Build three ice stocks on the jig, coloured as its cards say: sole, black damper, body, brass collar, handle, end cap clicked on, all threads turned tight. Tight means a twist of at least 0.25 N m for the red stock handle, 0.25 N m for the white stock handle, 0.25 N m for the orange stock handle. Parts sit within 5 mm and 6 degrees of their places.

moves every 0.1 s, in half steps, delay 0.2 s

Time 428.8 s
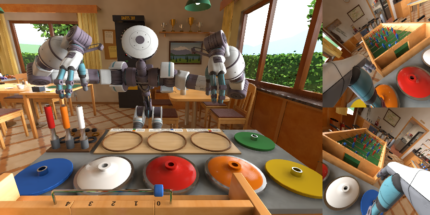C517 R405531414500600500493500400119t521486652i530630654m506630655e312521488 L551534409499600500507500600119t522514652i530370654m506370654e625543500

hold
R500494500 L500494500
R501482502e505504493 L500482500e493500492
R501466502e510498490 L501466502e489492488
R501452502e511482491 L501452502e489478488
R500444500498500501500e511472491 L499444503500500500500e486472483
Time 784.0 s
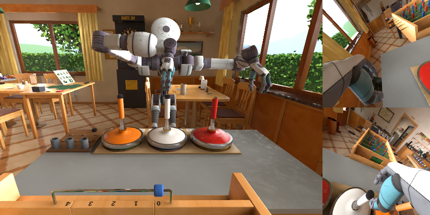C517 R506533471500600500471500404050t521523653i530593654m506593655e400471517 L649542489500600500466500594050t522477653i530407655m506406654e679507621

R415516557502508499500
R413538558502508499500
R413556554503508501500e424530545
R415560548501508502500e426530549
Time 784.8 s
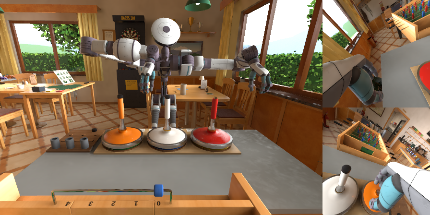C517 R473546491500600499461500408050t521523653i530593654m506593655e370480537 L649542489500600500466500594050t522477653i530407655m506406654e679508621

R403560523500508500500e424548580
R402562519502508499500e429544586 Le500502500
R402562514500508500500e435544588
R401562512501508502500e440544589
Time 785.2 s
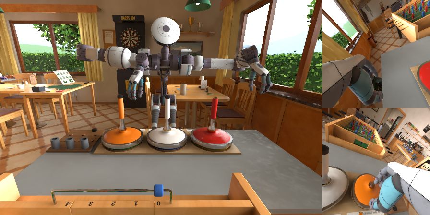C517 R453559496500600500456500410050t521523653i530593654m506593655e355490553 L649541488500600499466501594050t522477653i530407655m506406654e679507621

R402556510500506500500e447536597
R402560510500506500500
R401558508498508501500
R399562509498508501500
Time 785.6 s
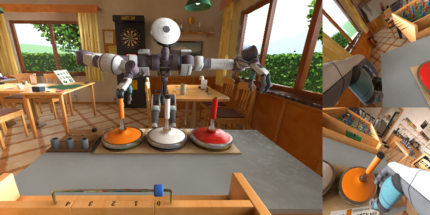C517 R433571498500600500452500412050t521523653i530593654m506593655e343498573 L649542489500600500466500594050t522477653i530407655m506406654e679508621

R401560508500508500500
R402560510500508500500
R402560510500508500500
R402560510498508501500
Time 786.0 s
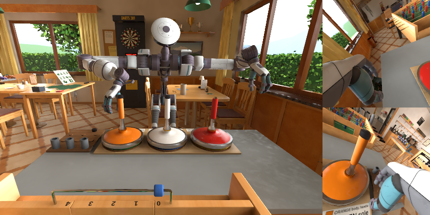C517 R412583500500600500447500415050t521523653i530593654m506593655e337505592 L649542489500600500466500594050t522477653i530407655m506406654e679508621

R402560510498508501500
R404562509498508501500
R413558508500508500500
R426554507500508500500
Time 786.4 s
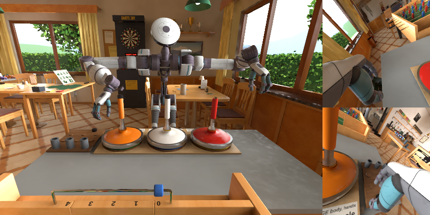C517 R392596502500600500442500418050t521523653i530593654m506593655e334508607 L649542489500600500466500594050t522477653i530407655m506406654e679508621

R443544505498508501500
R461538504498508501500
R480526502500506500500
R494518501500504500500
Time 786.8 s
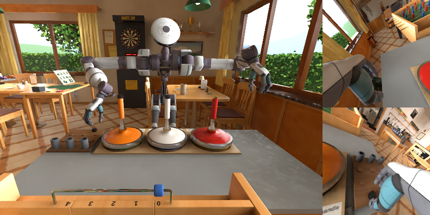C517 R380606503500600500438500422050t521523653i530593654m506593655e334509612 L649542489500600500466500594050t522477653i530407655m506406654e679508621

R499508498
hold
R500500500
hold
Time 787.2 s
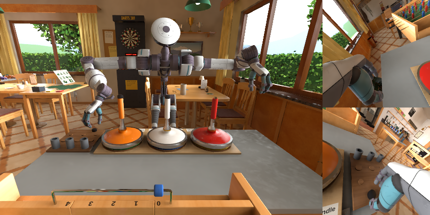C517 R379608503500600500436500423050t521523653i530593654m506593655e334509611 L649542489500600500466500594050t522477653i530407655m506406654e679508621

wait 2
R498510497
R499520494
R500532496
R499538498500502500500
R500534500
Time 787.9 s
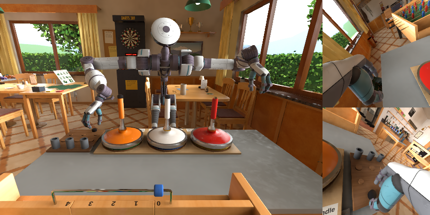C517 R379611502500600500436500423050t521523653i530593654m506593655e334509609 L649542489500600500466500594050t522477653i530407655m506406654e679508621

R500524500t500503500i500499500m500498500
R500516500t500506500i500495500m500495500
R500510500t500509500i500492500m500492500
R500504500t500510500i500490500m500490500
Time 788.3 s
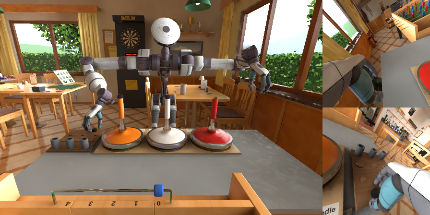C517 R379617502500600500436500423048t522524653i530592654m506592655e334510606 L649542489500600500466500594050t522477653i530407655m506406654e679508621

Rt500510500i500490500m500489500
Rt500510500i500489500m500490500
Rt500498500i500495500m500500499
Rt500504498i500498499m500497498
